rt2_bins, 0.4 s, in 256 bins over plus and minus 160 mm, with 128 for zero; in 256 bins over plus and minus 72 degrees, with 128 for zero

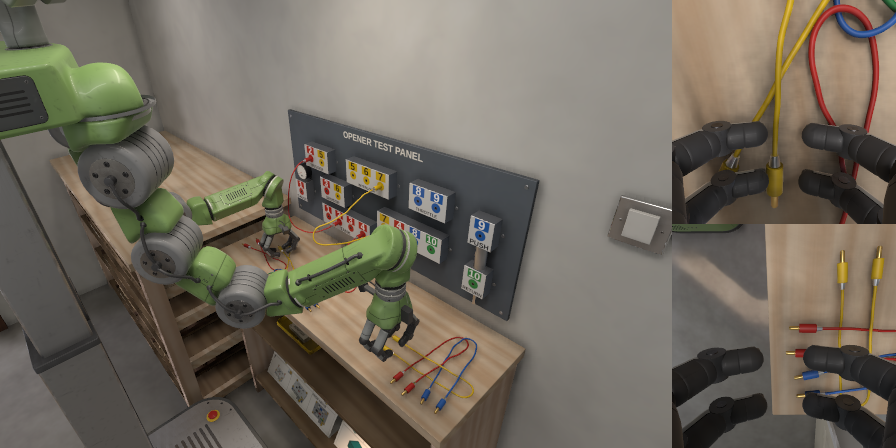R 398 -494 130, -1 0 -100, 100 2 -1, 25, tips 19 -20 130, 18 21 131, -18 20 131, -18 -20 131. L 524 122 7, -1 -7 -100, -98 21 0, 21, tips 18 19 131, 18 -18 131, -18 -18 131, -18 18 131. Base. Camera -58 -906 805, 54 67 -51, 75 -65 -6

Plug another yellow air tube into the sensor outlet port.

0 128 128 128 128 128 128 205 128 128 128 128 128 128 128 128 128 128 128 128 118 130 123 128 128 128 213 128 128 128 128 128 128 128 128 128 128 128 128 128 128 128
